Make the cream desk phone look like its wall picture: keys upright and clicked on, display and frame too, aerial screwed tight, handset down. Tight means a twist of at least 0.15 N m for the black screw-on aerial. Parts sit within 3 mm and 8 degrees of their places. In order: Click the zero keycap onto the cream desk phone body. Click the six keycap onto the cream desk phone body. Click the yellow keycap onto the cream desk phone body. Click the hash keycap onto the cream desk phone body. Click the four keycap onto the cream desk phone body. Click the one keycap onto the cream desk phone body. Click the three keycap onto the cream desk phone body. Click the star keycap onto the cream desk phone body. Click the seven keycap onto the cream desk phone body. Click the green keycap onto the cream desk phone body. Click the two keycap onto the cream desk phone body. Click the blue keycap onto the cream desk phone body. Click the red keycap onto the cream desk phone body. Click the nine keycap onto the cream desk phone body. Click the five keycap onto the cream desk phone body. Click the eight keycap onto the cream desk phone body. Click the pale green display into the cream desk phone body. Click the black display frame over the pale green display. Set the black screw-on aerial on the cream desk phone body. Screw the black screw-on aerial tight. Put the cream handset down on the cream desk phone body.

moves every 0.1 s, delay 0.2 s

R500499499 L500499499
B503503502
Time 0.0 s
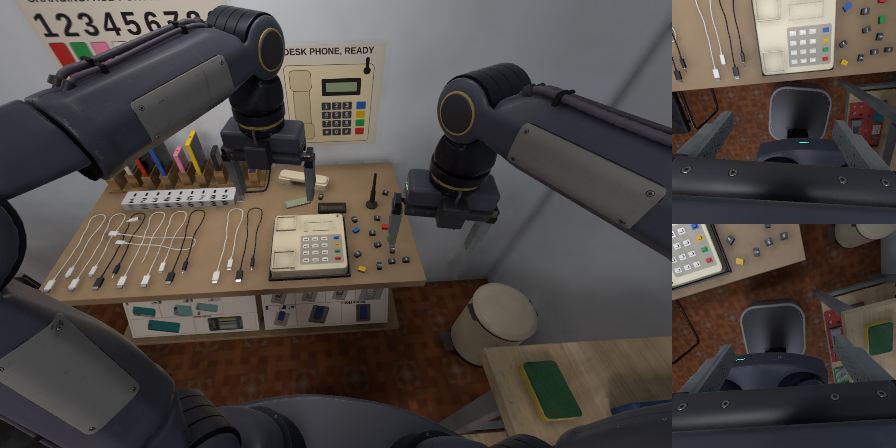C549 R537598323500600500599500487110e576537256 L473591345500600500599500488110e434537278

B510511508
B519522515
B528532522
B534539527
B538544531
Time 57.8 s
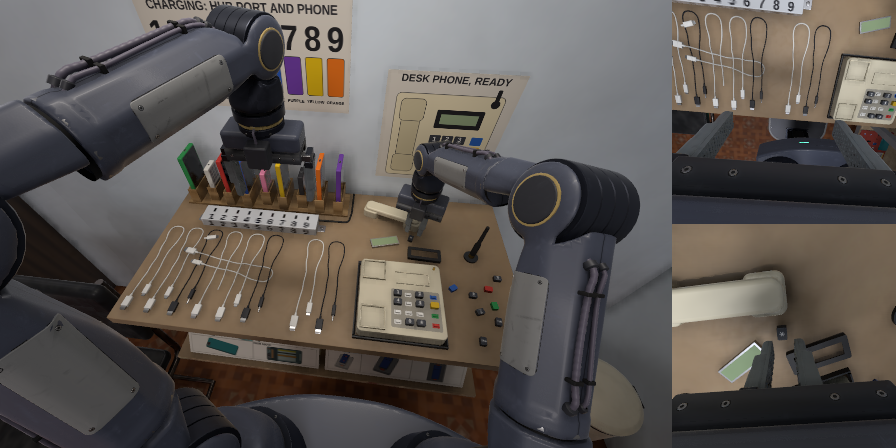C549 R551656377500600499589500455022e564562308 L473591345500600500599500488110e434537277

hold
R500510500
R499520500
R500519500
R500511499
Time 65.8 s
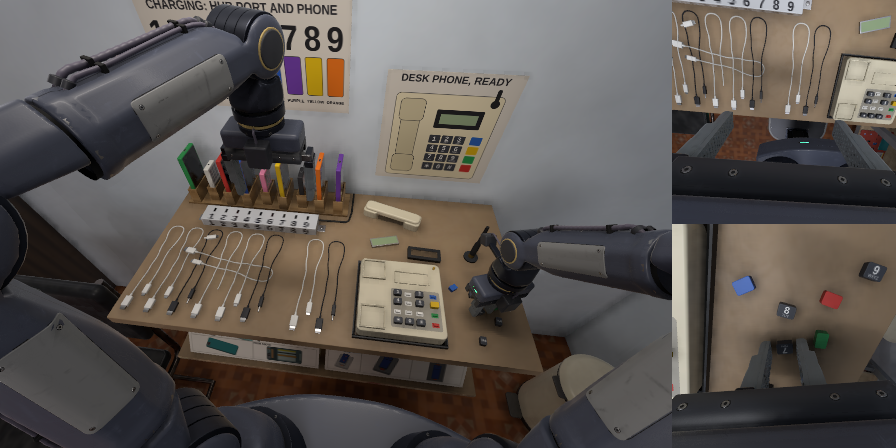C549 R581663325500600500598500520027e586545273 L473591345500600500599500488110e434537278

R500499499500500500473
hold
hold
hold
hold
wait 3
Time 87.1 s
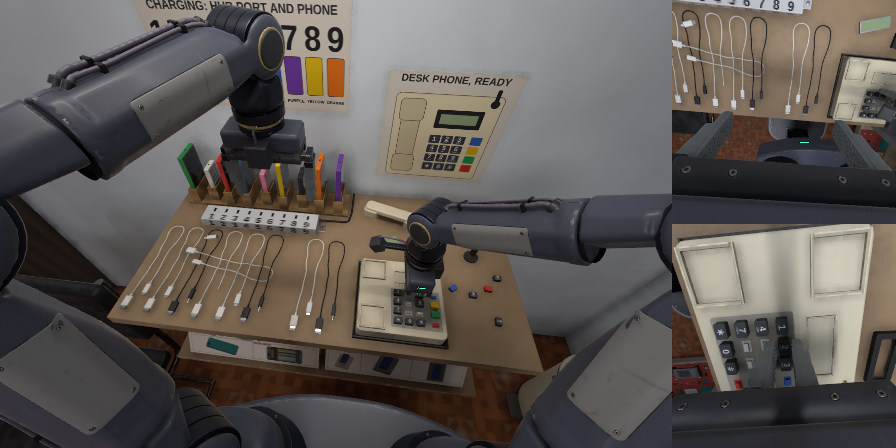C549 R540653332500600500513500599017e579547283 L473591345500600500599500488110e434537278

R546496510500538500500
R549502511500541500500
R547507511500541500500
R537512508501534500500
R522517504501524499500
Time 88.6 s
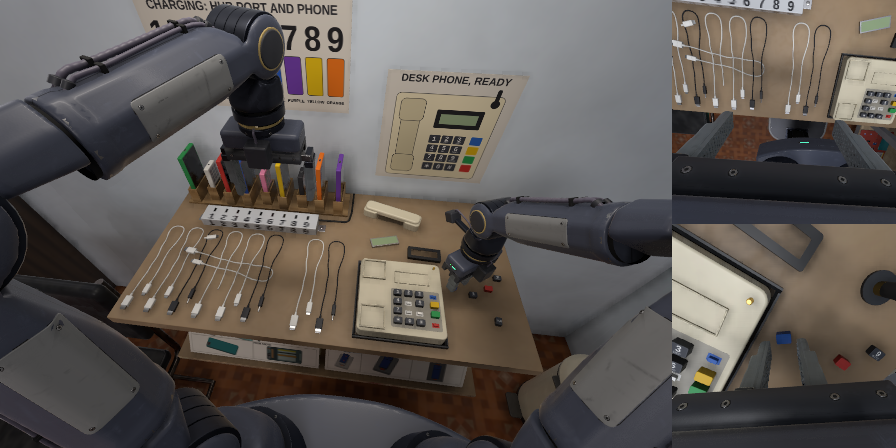C549 R570660339500600500589500546028e584549283 L473591345500600500599500488110e434537278

R500501499
hold
R500499499500500500472
hold
hold
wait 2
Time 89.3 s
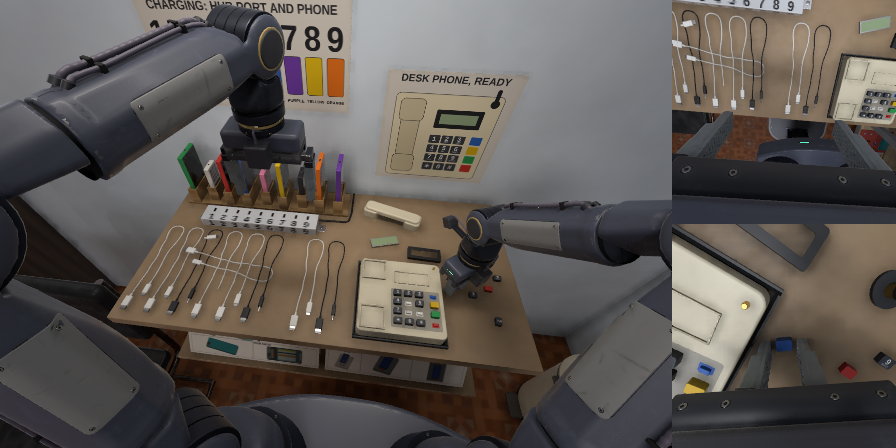C549 R570663339500600500589500546028e584550285 L473591345500600500599500488110e434537278

hold
hold
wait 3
R500493499
R499485499500501500500
R493474496500511500500
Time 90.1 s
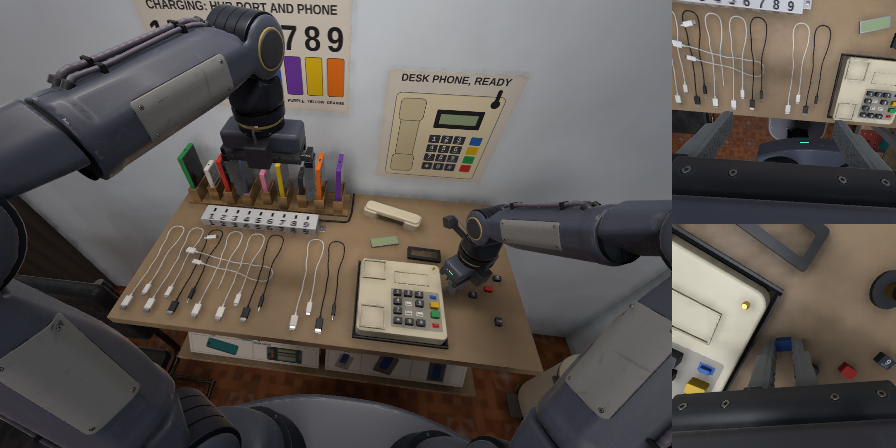C549 R570663339500600500589500546017e584550285 L473591345500600500599500488110e434537278

R486469491500523500500
R474473483500532500500
R465484477499534500500
R468495479499529500500
R476502484500520500500
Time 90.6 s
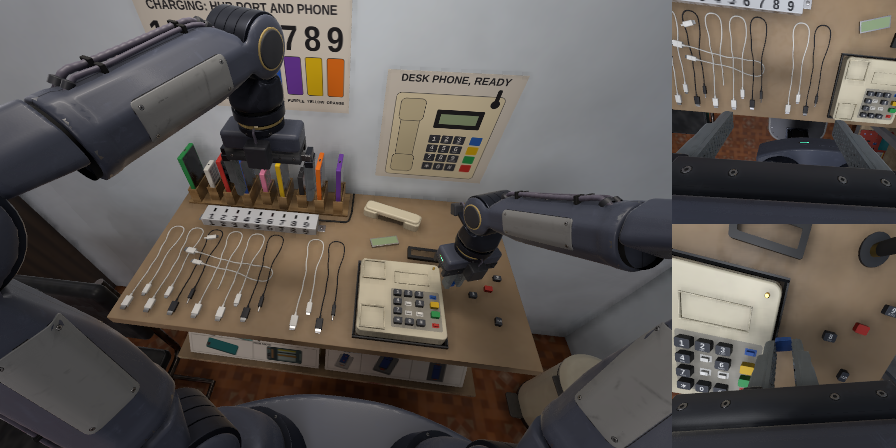C549 R562651334500600500599500512017e580544276 L473591345500600500599500488110e434537278

R487503491500510500500
hold
R500500499500501500500
hold
hold
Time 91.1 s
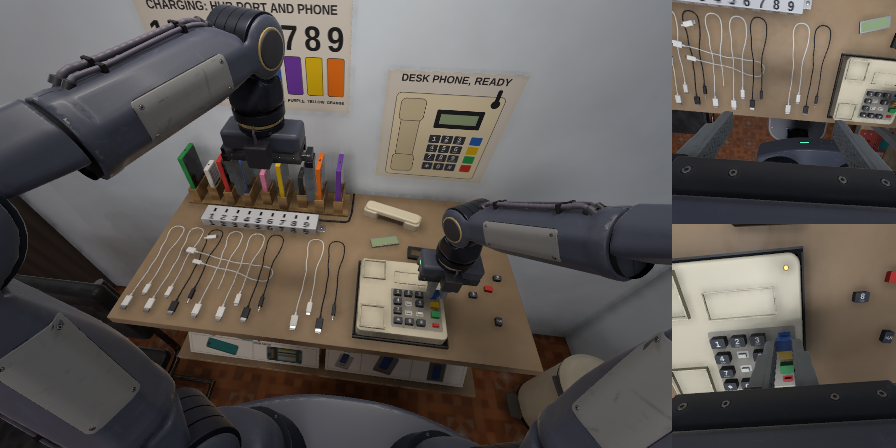C549 R554651329500600500599500487017e576541274 L473591345500600500599500488110e434537278

R500503499
R500507499
R500508499
R500507499
R500506499
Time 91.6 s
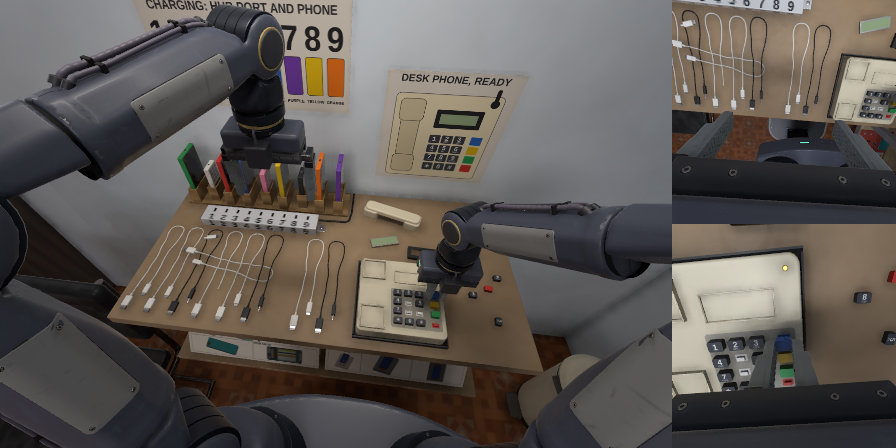C549 R554653329500600500599500487017e576542275 L473591345500600500599500488110e434537278

R500506499
R500505499
R500506499
hold
hold
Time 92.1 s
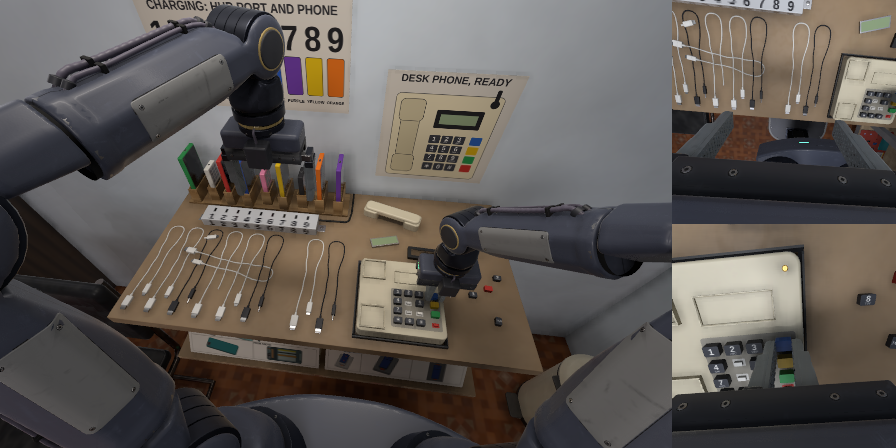C549 R554655329501600500599499487017e575542277 L473591345500600500599500488110e434537278

R500502499
R500499499
R500498499
hold
hold
hold
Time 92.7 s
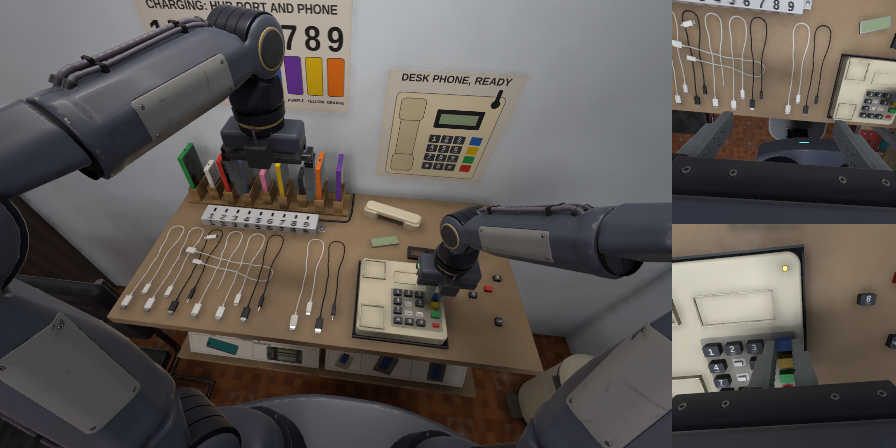C549 R554655329500600500599500487017e575542276 L473591345500600500599500488110e434537278

R500498499500500500510
R500498499500500500505
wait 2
R499498499
R499493499
R503488500500500500503
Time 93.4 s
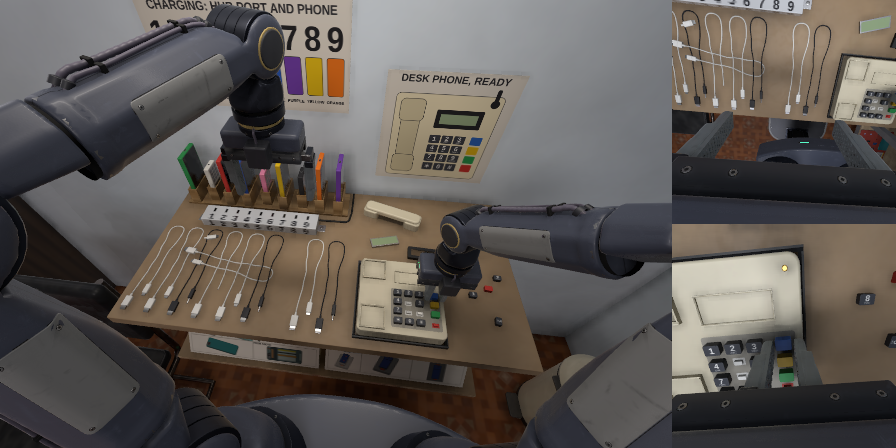C549 R554654329500600500599500487022e575542276 L473591345500600500599500488110e434537278

R518486504500501500500
R535488508500502500506
R549492512500503500500
R557497515500504500500
R556505515500504500500
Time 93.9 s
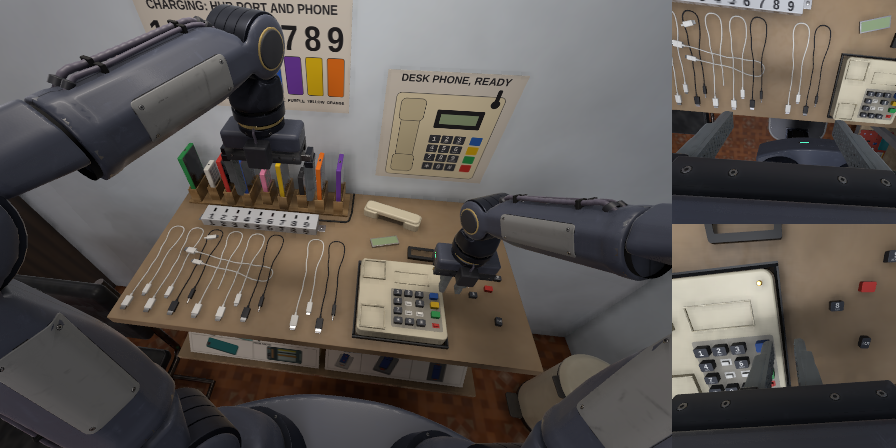C549 R564649332500600500599500485028e578541272 L473591345500600500599500488110e434537278

R551512513500503500500
R538517509500503500500
R523517505
R511511502501501499500
hold
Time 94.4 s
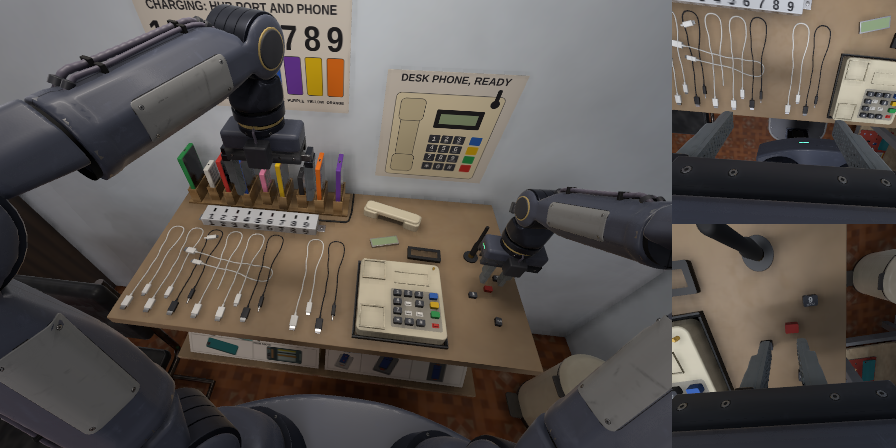C549 R589654338499600499598501479028e584546277 L473591345500600500599500488110e434537278

hold
hold
R499510500
R500520500
R500519500
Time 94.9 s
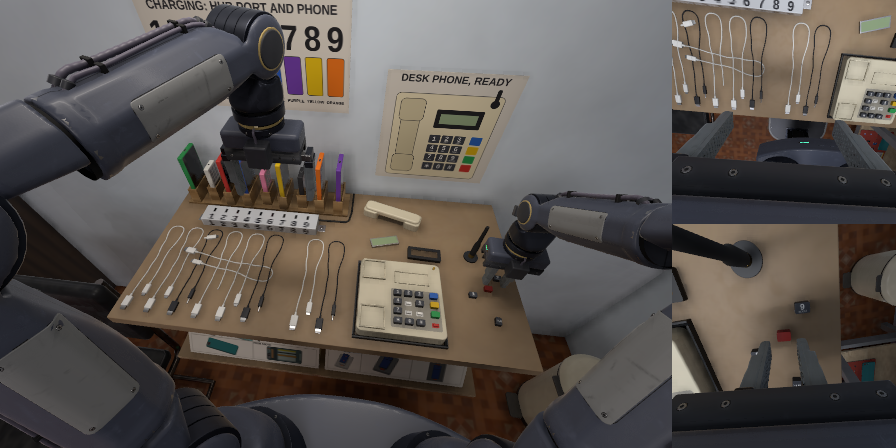C549 R591656339500600500598500478028e585547278 L473591345500600500599500488110e434537278

R500511500
R499504499
hold
hold
R500499500500500500472
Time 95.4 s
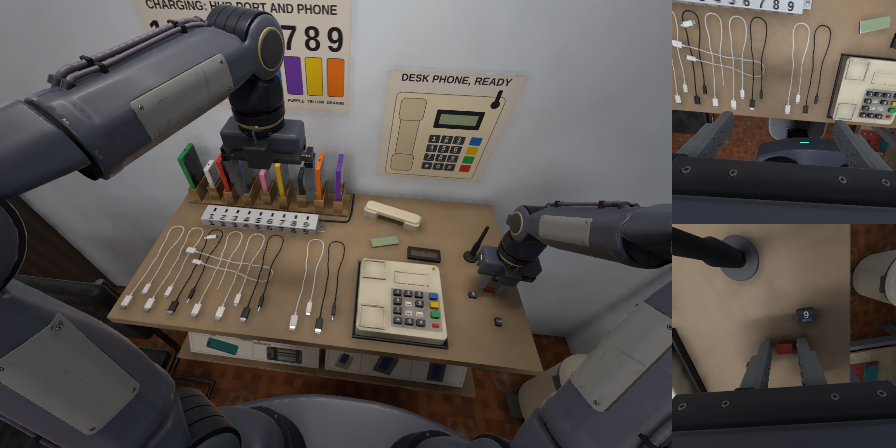C549 R591663339500600500598500478028e586550283 L473591345500600500599500488110e434537278

hold
hold
hold
hold
hold
hold
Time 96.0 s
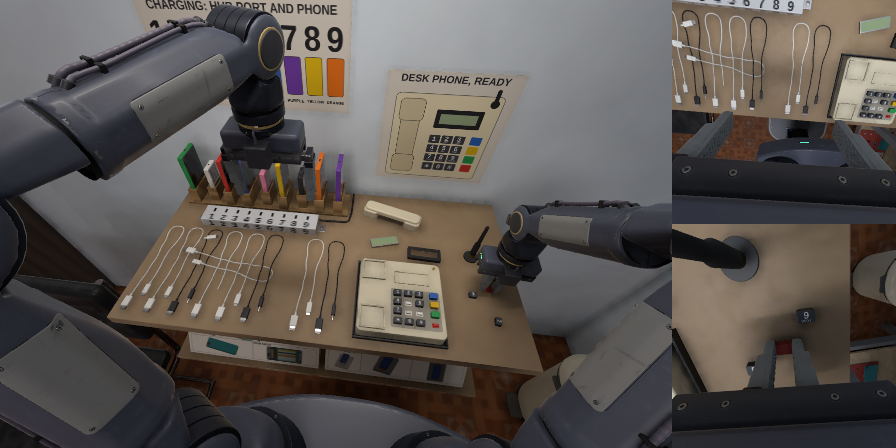C549 R591663339500600500598500478017e586550283 L473591345500600500599500488110e434537278

hold
R500493499
R498486497
R488480491500499500500
R476476484500498500500
R466474477500498500500
R459474473500497500500
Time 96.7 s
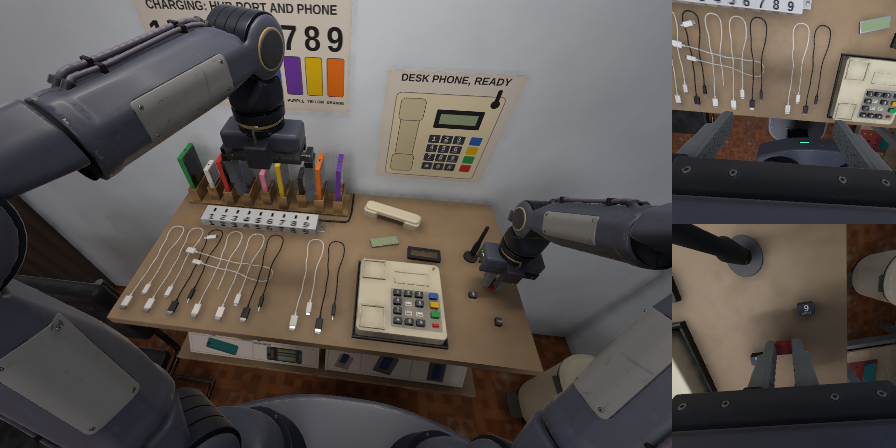C549 R589658338500600500598500479017e585547279 L473591345500600500599500488110e433537277

R454480469500497500500
R452488467499497500500
R454497469499497501500
R456503471499497501500
R466508477
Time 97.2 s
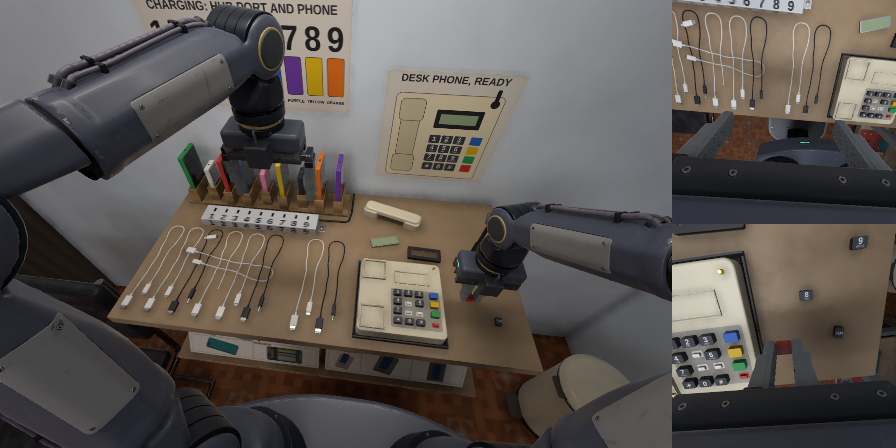C549 R568647324501600500599499484017e579540264 L473591345500600500599500488110e434537278

R476509483500499500500
R488506492
hold
R500500499
hold
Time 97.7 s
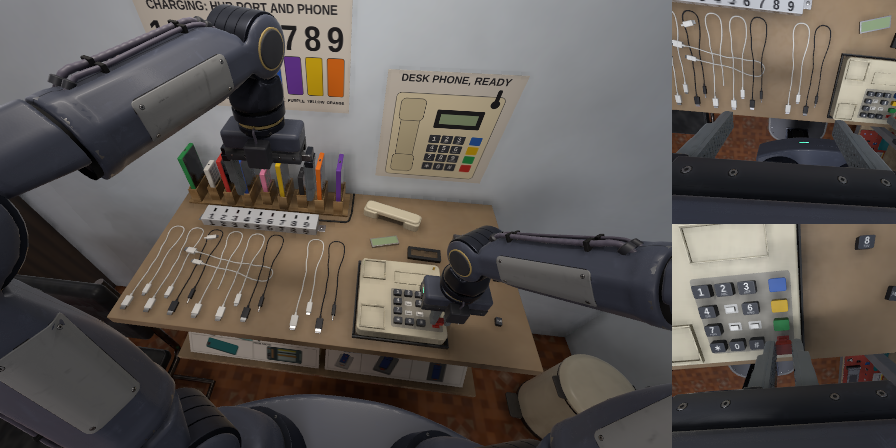C549 R552651314501600500599499487017e577538262 L473591345500600500599500488110e434537278

R500500499
R500503499
R500507499
R500508499
R500507499
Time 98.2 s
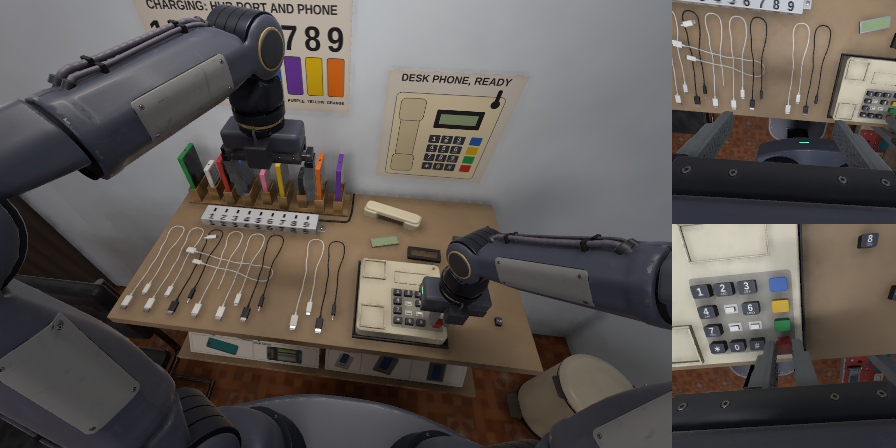C549 R552652314500600500599500487017e577538263 L473591345500600500599500488110e434537278

R500506499
R500506499
R500505499
R500506499
hold
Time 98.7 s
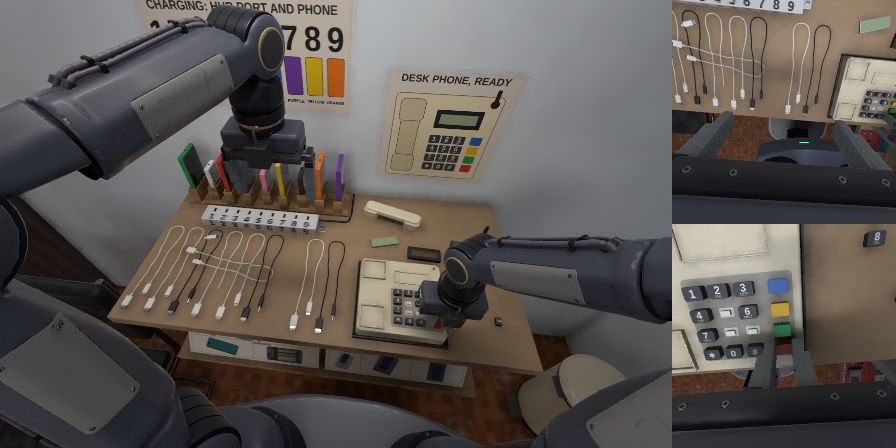C549 R552655314500600500599500487017e576539266 L473591345500600500599500488110e434537278

hold
R500502499
R500499499
R500498499
hold
hold
